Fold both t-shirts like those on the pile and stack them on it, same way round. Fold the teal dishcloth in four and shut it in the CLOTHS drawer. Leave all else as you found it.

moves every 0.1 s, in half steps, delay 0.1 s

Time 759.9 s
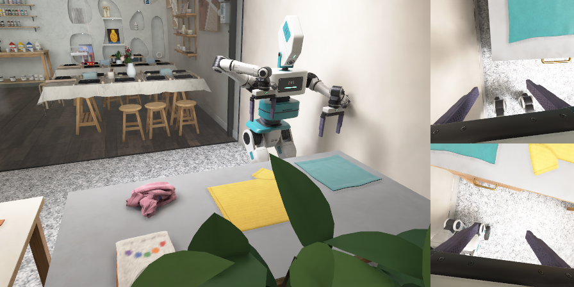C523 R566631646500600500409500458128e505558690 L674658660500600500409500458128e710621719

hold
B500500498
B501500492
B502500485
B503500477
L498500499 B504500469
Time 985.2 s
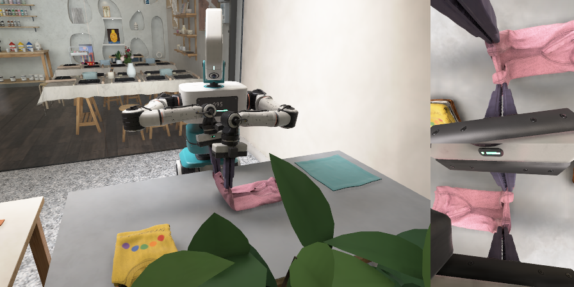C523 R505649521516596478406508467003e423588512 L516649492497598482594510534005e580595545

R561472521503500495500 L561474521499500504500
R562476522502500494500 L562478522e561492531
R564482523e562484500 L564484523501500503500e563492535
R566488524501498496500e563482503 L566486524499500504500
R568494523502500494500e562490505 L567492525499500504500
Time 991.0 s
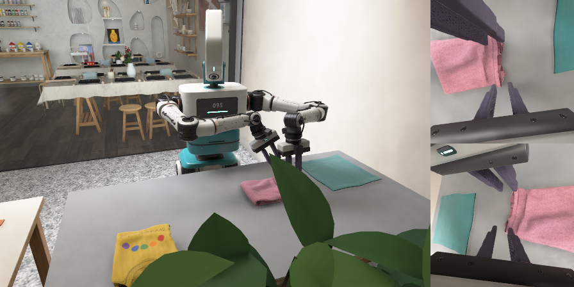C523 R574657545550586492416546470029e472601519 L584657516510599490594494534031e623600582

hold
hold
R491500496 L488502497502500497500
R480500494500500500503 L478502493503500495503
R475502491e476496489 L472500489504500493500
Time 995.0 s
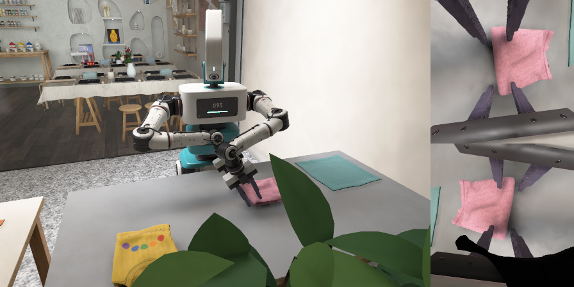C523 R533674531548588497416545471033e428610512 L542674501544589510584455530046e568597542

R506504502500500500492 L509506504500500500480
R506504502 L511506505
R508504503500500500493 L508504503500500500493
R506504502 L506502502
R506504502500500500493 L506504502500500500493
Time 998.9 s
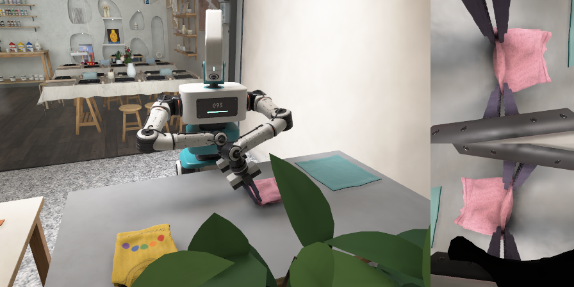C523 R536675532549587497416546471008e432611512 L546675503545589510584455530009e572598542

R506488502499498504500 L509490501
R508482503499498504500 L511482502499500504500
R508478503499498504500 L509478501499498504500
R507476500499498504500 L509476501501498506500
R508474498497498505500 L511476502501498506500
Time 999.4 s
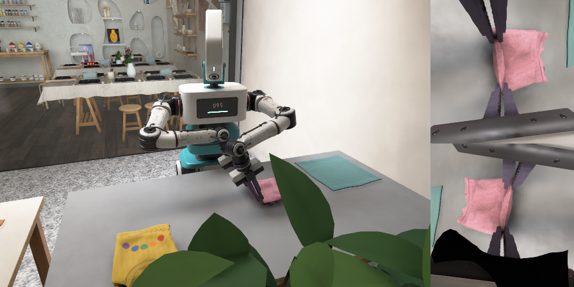C523 R538671533546589497415543469008e435608511 L547672503542590510585457531008e576596543

R506474499497496505500 L511472502498496506500
R504472501498496506500 L509470501498494506500
R503470499497494508500e517466497 L510470499500494507500e517480507
R504468498497494508500 L510470499500494507500e519476510
R504468498499494509500 L510466499499492509500e522484510
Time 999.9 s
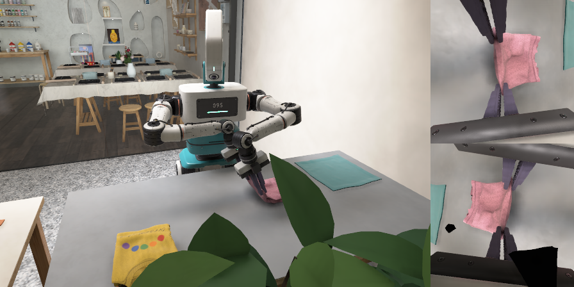C523 R539664532541591496414537465008e440601511 L550664503536593511586463535008e582591546

R501466496498492511500 L510466499499490509500e522488510
R501464496496490509500 L510466499498490511500e524482514
R499464494496490509500 L510464499496490509500
R497462493496490509500 L508460498496490509500
R498460492495488511500 L508460498497490512500
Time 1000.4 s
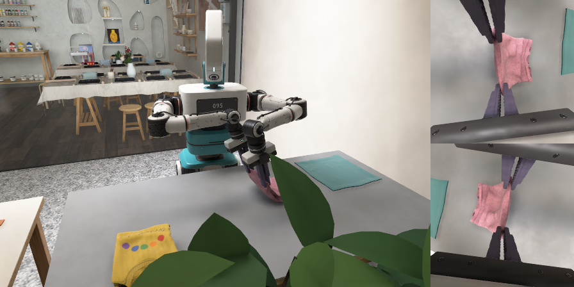C523 R539654531533594497414528457008e446593511 L553654503526596512586472543008e588587549

R495460489494488513500 L507460497497488512500
R493458488492486512500 L508458496497484512500
R488458485492482512500 L505458496496482514500
R485458483493480514500 L503456495493480514500
R482456481490478515500 L499454494490478515500
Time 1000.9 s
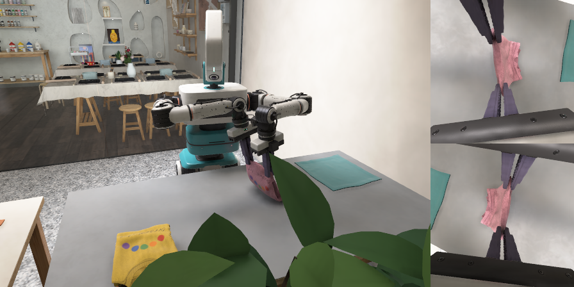C523 R537641528522598495419515443008e451583513 L555641502511599510581485557008e596582554

R477454477490476515500 L497454493490474515500
R474454474488474514500e500462507 L497454493492472516500
R474456471487472516500e499462509 L496454492490472515500
R472456470486470515500e499466509 L493456493487472516500
R473456468486470515500 L493458493486470515500
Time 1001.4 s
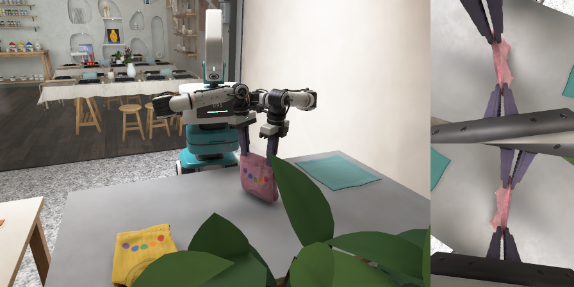C523 R530628520510599488435497424007e451574515 L554628500495600501565503576008e602579559

R473458465484472513500 L493458493486470515500
R474462466482472512500 L492460495485472512500
R477462466481474511500 L491462492485474512500
R479464467482474510500e485464512 L491466492483476511500e520488525
R482468469482474510500e478458515 L493468493483476511500
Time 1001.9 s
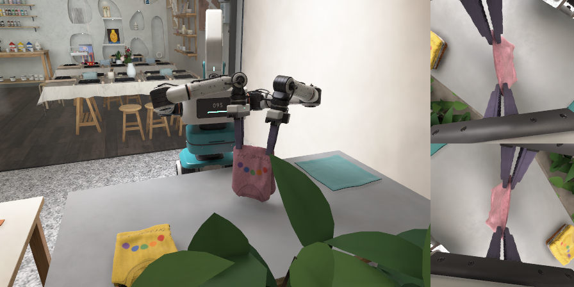C523 R524618512504597475457479412007e449568516 L552618499485598485543520588007e606577564

R482470469482476510500e480466513 L493468493482476510500
R483470467481478507500 L492470490480476508500
R484472466481478504500 L490472489481478507500
R484472466481478504500 L489472491481478507500
R487474465481478504500 L490474489481478507500
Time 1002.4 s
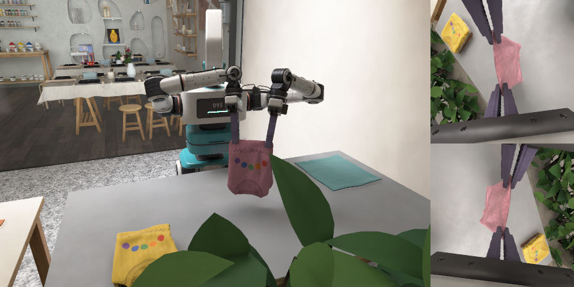C523 R519609503505591460480461410007e443560519 L550609496483592464520539590007e611574570

R489476466481480504500 L490476489482480505500
R486478467481480504500 L490478489482482502500
R488478468482480502500 L490478489482482502500
R489480469483482501500 L489480491482482502500
R489482469483482501500 L489482491483482501500
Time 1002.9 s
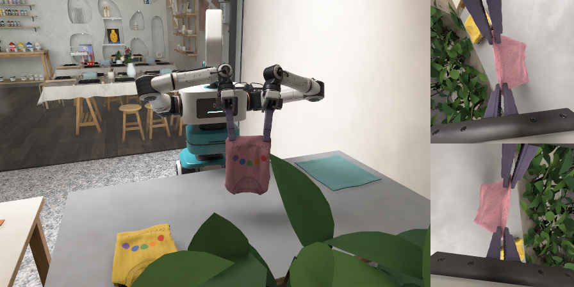C523 R516603493512583445499445416007e434559519 L547603493488583446502555584007e612572572

R491484470484482499500 L489484488484482499500
R492486473484484499500 L489486488484484499500
R492486473484486499500 L490486489486486500500
R493486474487486498500 L491486492487486498500
R494488477488486497500 L491488492487486498500e483480493
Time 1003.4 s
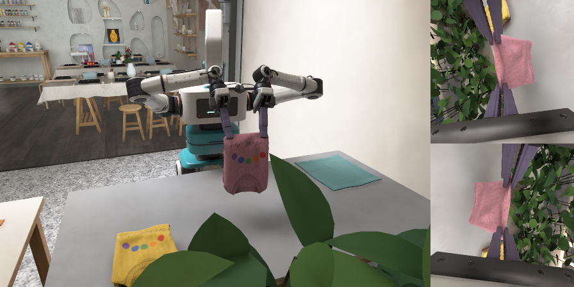C523 R513598485522573436511433427007e425561519 L544598490498574432489567573007e609569570

R493490478488488497500 L494490491488488497500
R495492482489490498500 L493490493489490498500
R498496489493494500500
hold
hold
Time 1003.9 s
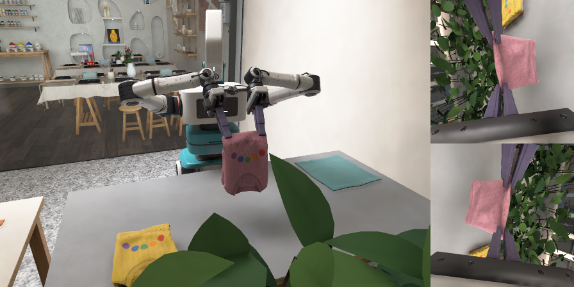C523 R512596480530566431517426435007e418564520 L542596488506567426483574565007e605565568

hold
hold
hold
hold
hold
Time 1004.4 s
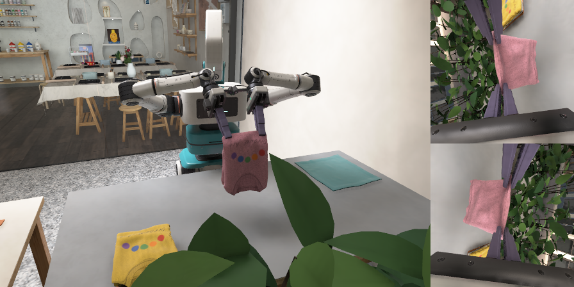C523 R512596480530566431517426435007e418564520 L542596488506567426483574565007e605565568

hold
hold
B499500500
B493500497
B480500491
R498496503 B464500484
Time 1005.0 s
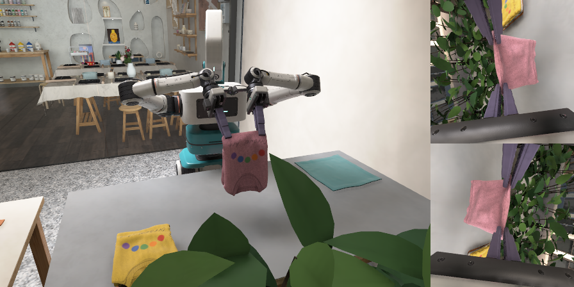C523 R510596482529567431517426435007e416564524 L541596489506567426484574566007e604565570

B453501480
B447501477
R500500500 L500500500 B448501477
L498500499 B456501481
L501500498 B468501486
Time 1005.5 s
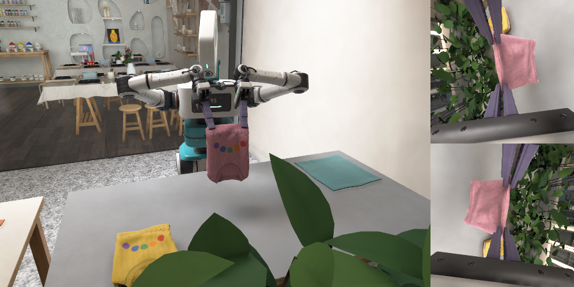C523 R495595505524566429512425434007e405564552 L526596510500567425489574566007e595565585

B484500493
B497500496
L501504496500500500500 B502500493
B502500485
B500500477
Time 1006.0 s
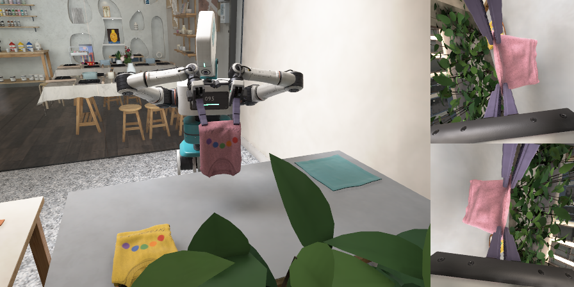C523 R488596513521566428509426434007e399564564 L519596517497567426491574567007e591565588

L497498501 B499500470
B499500464
R497500501 B500500457
B500500450
B500500445
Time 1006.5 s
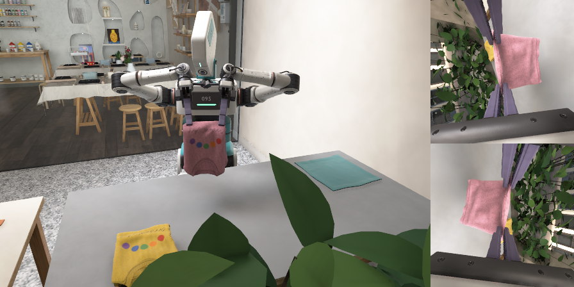C523 R472596514512566426501426433007e390564575 L503596514488567426499574567007e584565576

B500500440
L499498502 B500500435
B500500430
R497500501 B500500427
L500500500 B500500424
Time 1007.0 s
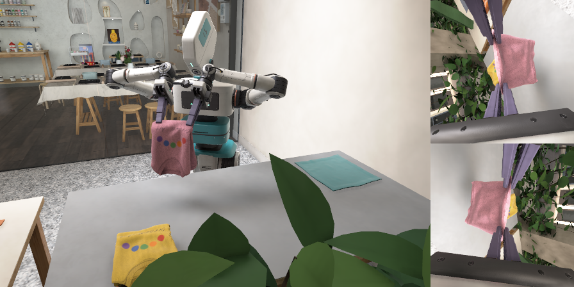C523 R439596521494566425485426435007e375564600 L470596514471567431515574565007e563565555

R500500500500502500500 B500500422
B500500420
L500500500 B500500419
R499498502 B500500419
B500500419
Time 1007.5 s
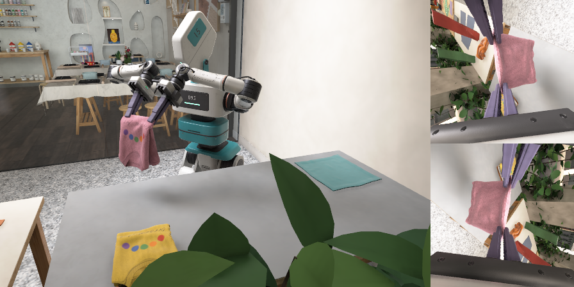C523 R399596544469566432464426444007e365564643 L425596527450567445536574556007e523565533

B500500420
R500500500 B500500423
B500500425
B500500428
B500500432
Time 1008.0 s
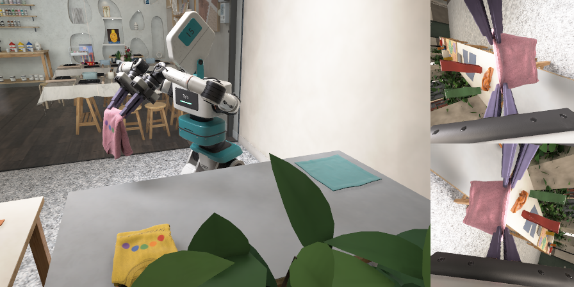C523 R374596572452566442450425456007e367564673 L394596548437567460550574544007e494565528

B500500436
B500500441
R501500498 B500500446
B500500452
B500500459
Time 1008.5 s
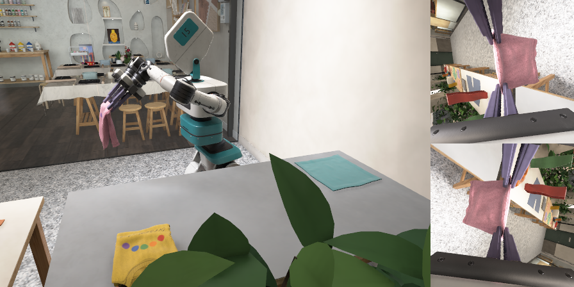C523 R357596603439566457440425470007e378564705 L371596575429567478560574530007e460565530

B500500466
L501500498 B500500472
B500500479
R501500498 L501500498 B500500487
B500500494
